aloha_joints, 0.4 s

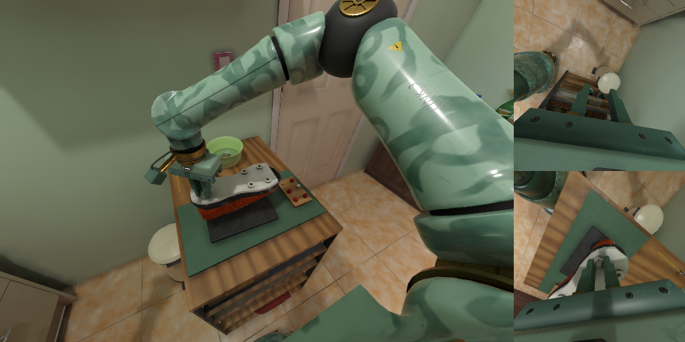R joints 128 11 -124 94 141 -75 131, 475 -41 207, 0 0 -100, 68 74 0, 16. L joints 94 71 -71 104 130 -125 -4, 476 413 262, 13 5 -99, 97 18 14, 34. Torso joints 311. Base. Head -26 43. Camera 151 -37 553, 66 -33 -68, -44 -90 0
[1.646, 1.240, -1.239, 1.810, 2.264, -2.186, -0.072, 0.31, 2.227, 0.186, -2.159, 1.646, 2.464, -1.311, 2.289, 0.14, 0.311, 0.000, 0.000, 0.000, -0.458, 0.744]

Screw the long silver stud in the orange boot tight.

[1.647, 1.239, -1.239, 1.810, 2.265, -2.188, -0.070, 0.31, 2.337, 0.101, -2.316, 1.647, 2.588, -1.156, 2.895, 0.00, 0.311, 0.000, 0.000, 0.000, -0.458, 0.744]
